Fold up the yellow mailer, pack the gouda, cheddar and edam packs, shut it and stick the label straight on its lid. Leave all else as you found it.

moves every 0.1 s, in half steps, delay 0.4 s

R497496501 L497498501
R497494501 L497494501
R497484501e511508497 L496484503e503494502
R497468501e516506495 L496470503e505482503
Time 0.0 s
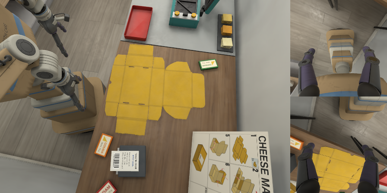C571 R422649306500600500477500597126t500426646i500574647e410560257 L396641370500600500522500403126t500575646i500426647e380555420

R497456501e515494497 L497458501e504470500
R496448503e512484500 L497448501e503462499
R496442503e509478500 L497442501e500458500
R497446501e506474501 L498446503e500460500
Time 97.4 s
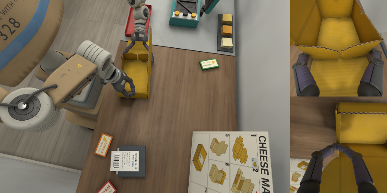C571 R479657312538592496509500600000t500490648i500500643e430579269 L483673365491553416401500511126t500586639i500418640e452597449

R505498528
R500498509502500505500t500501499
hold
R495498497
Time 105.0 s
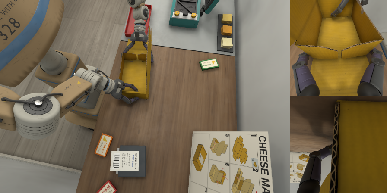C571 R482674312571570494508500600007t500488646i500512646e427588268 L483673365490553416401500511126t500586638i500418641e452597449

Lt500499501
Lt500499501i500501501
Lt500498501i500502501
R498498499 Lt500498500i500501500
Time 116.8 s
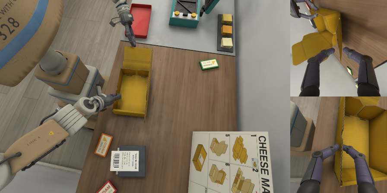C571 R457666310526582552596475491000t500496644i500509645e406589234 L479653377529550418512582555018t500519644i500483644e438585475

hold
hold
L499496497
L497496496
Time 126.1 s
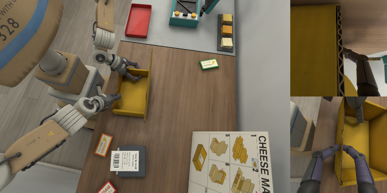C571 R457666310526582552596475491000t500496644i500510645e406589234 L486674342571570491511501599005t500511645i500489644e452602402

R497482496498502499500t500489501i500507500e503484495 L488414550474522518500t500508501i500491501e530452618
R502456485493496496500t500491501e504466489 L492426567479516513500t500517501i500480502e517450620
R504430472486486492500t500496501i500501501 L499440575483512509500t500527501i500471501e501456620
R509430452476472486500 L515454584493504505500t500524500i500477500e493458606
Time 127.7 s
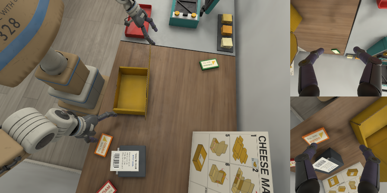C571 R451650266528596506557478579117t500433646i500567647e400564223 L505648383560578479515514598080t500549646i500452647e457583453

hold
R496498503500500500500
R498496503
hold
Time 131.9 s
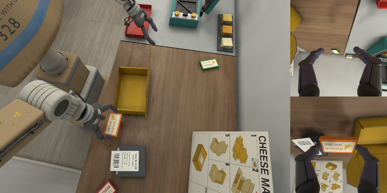C571 R462648275533594494518500598089t500446647i500552647e414561234 L505648384560578480515514598080t500549646i500452647e457583453

R537508615501494498500e537512606
R529508608501494498500e528514610
R516504569
hold
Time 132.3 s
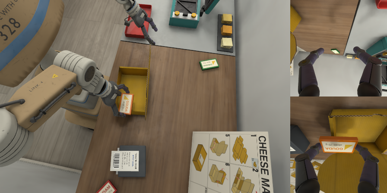C571 R473650298534594496511500599089t500446646i500552647e427564254 L505648384560578480515514598080t500549646i500452647e457583453

hold
hold
hold
hold
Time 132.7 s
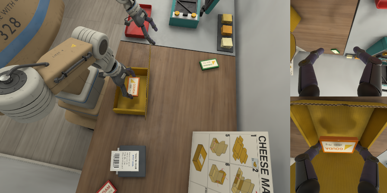C571 R479652317534594497508500600089t500446646i500552647e433565274 L505648384560577479515514598080t500549646i500452647e457583453

hold
R495496497
hold
hold
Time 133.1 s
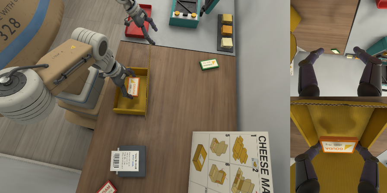C571 R479652316534594498508499600089t500446646i500552647e433566274 L505648384560578480515514598080t500549646i500452647e457583453

hold
R503530499
R507564499
R509578500497500501500
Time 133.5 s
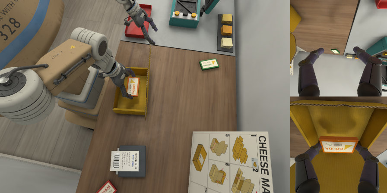C571 R478652316534594498508499600089t500446646i500552647e433566273 L505648384560578479515514598080t500549646i500452647e457583453

R507570499
R503560502
R500552500t500507500i500489500
R498530499t500502500i500496500
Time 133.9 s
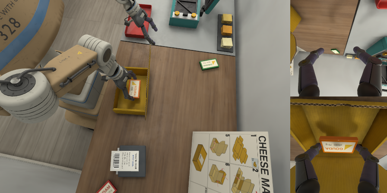C571 R480661316534594497508500600089t500446646i500552647e433570275 L505648384560578479515514598080t500549646i500452647e457583453

R497512498t500499500i500501500
Rt500497500i500503500
Rt500495500i500505500
Rt500491500i500509500
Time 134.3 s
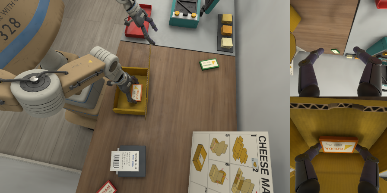C571 R481674317533594497508501600090t500446646i500553647e432579280 L505648384560578479515514598080t500549646i500452647e457583453

Rt500494500i500506500
hold
R498494499i500501499
R497480498
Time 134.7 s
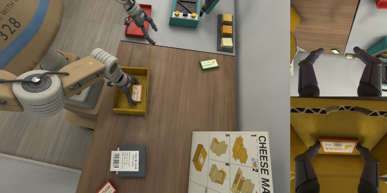C571 R481674317534594497508501600099t500441646i500557647e431580280 L505648384560578479515514598080t500549646i500452647e457583453

R493464496
R488442489
R484426484e506454469 L497496498
R481422469e503448458
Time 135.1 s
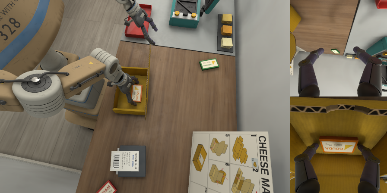C571 R481674317534594497508501600108t500437646i500562647e431580280 L505648384560578479515514598080t500549646i500452647e457583453

R476430452e497448443
R473442434
R468450418
R464462404502500501500
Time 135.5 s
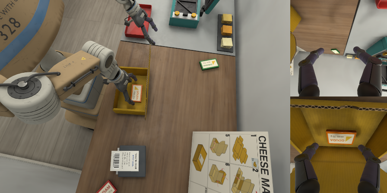C571 R479662314534594497508501600109t500437646i500562647e432574275 L505648384560578479515514598080t500549646i500452647e457583453

R461474391504500500500t500495500i500505500
R457480384507502499500
R455482388509502500500i500504500
R454480389513500501500e401486394
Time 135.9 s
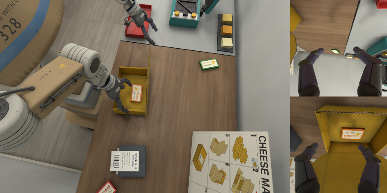C571 R474650300534594497508500600109t500437646i500562647e430564260 L505648384560577479515514598080t500549646i500452647e457583453

R455480397516498500500e392488407
R468484434e427494443
Re478502483
R498498499
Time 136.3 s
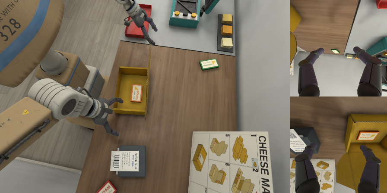C571 R465646277535594502508495599119t500432646i500567646e416562236 L505648384560578479515514598080t500549646i500452647e457583453

hold
hold
R496496503 L496496503500498500500
R497496505 L494496506 B501499499
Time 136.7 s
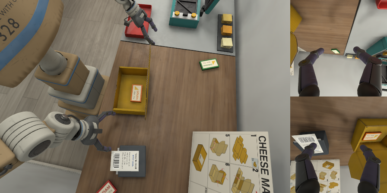C571 R460644265535593508507488599120t500431646i500568646e400560223 L505648383560578480515514598080t500549646i500452647e457583453

R499498511 L494496510 B502497497
R499498513 L493498517 B503496496
R500498516500498500500 L492498518500498500500 B503496496
R500498521 L489498524 B504495495
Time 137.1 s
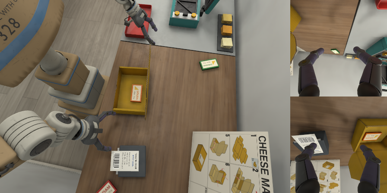C571 R460644265535593508508489599120t500431646i500568646e400560223 L505648384560578480515514598080t500549646i500452647e457583453

R499498522500498500500 L490496526500496500500 B505494494
R500496525500496500500 L488496530 B505493493
R500496528 L487496532500496500500 B506492492
R500496532500496500500 L484496537 B507491491
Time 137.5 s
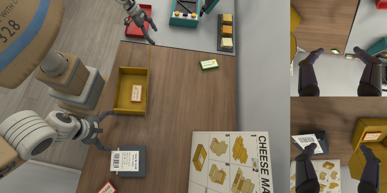C571 R460644265535593508508489599119t500431646i500568646e402560222 L505648384560578480515514598080t500549646i500452647e457583453

R500498532500496500500 L485498540500496500500 B507491490
R501498535501496498500 L484498541500496500500 B507490489
R501498539501496498500 L481496547501496498500 B508489488
R501498539500494500500 L480496548501496498500 B509489488
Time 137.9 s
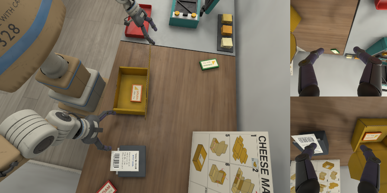C571 R460644266535593508508489599119t500431646i500568646e404561221 L505647384560578480514514598080t500549646i500452647e458582453

R502498542500494500500 L481498549500494500500 B509489488
R501496547500494500500 L480498553500494500500 B510488487
R500498546500494500500e531494527 L478498552500494500500 B510487487
R500498546500494500500 L479496554500494500500 B510486487
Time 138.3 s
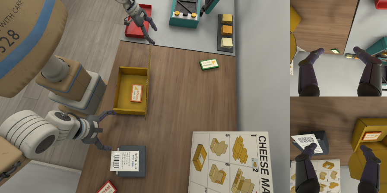C571 R460644266535593508508488599119t500431646i500568646e406561218 L505647384560577480515514598080t500549646i500452647e458580454

R501498547 L478496556500494500500 B510486486
R501496547502496501500 L476498555500496500500 B510487486
R501496551500494500500 L477498558500494500500 B511486485
R502498549500492500500 L477498558500494500500 B511486485
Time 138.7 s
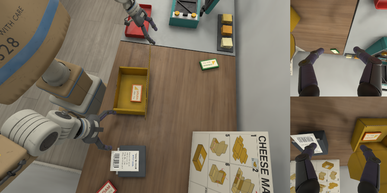C571 R461644266535593508508489599119t500431646i500568646e410561217 L505648384560577480514514598080t500549646i500452647e457577454

R501498547501494498500 L478496556500494500500 B510486486
R500498548501494498500 L477496558500494500500 B510486486
R499498550500494500500 L475496557500494500500 B510486486
R500498548500494500500 L476498555500496500500 B511486485
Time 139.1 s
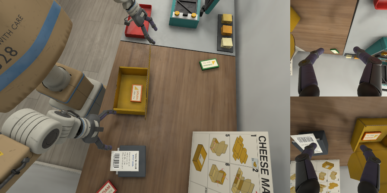C571 R461644266535593508508489599119t500431646i500568646e414561215 L505648384560578480514514598080t500549646i500452647e455572453

R501498547500494500500 L479498554500496500500 B510487486
R502498545500494500500 L479496554501494498500 B510487486
R500496546500494500500 L479496554501494498500 B510487487
R499496543501496498500 L479496550500494500500 B509488487
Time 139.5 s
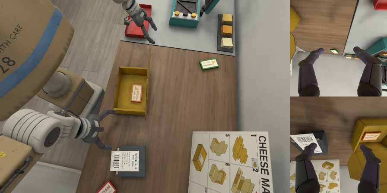C571 R461644266535593508508489599119t500431646i500568646e417562214 L505647384560578480514514598080t500549646i500452647e452564449

R501498539501496498500 L480498548e468476512 B509488488
R501498539500494500500e519494531 L478498547498496499500 B509489488
R500498537 L481496542498496499500 B508490489
R499496534500496500500 L484496541500496500500 B507490490
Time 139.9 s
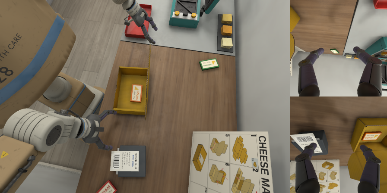C571 R461644266535594508508489599119t500431646i500568646e420562213 L505648385560578481514513598080t500549646i500452647e452556443

R497496533 L485498540500496500500 B507490491
R499498527503496499500 L484498532501496498500 B506492491
R500498525 L485496531501496498500 B506492492
R501498523500496500500 L487496527 B505493493
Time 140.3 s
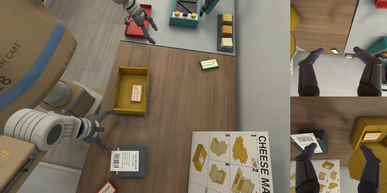C571 R461644266535594508508489599119t500431646i500568646e421561213 L505648385560578480515514598080t500549646i500452647e451551437

R497498521 L488498525500498500500 B505494494
R497498517 L489498519500498500500 B504496495
R499496513500498500500 L491498516500498500500 B503496496
R499496511 L494496510500498500500 B502497497
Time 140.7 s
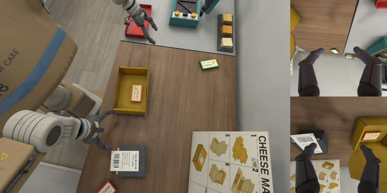C571 R461644266535593509508488599119t500431646i500568646e421562212 L505647385560577480514514598080t500549646i500452647e451548432

L493496508 B501498498
R497498501
R497498501
hold
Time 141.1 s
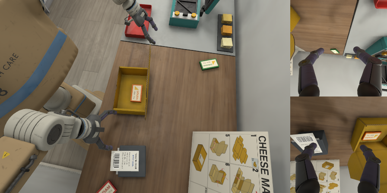C571 R461644266534594508508488599119t500431646i500568646e422562212 L505648384560578480515514598080t500549646i500452647e452546428

hold
hold
L546504484505488498500
L597510470509478496500
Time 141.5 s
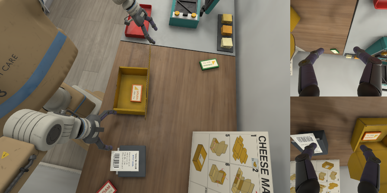C571 R461644266534594508508488599119t500431646i500568646e422562212 L505648385560578480514514598080t500549646i500452647e452545428

L622510463513472493500
L626508460513470493500
L623508461513472493500
L618510461510478494500
L617516456508482498500
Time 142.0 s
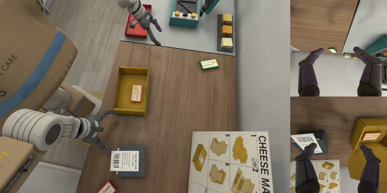C571 R461644266535593508508488599119t500431646i500568646e422562212 L515649382562578487507511599080t500549646i500452647e457550426

L613522454505486498500
L613528451505490498500e567552405
L611530450e558548397
L612528448e552542387
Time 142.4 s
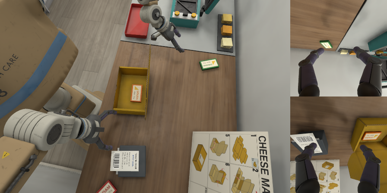C571 R461644266534594508508488599119t500431646i500568646e422562212 L542652374566575505489503599080t500549646i500452647e474568416

L600530453
L564514467
hold
L500496500
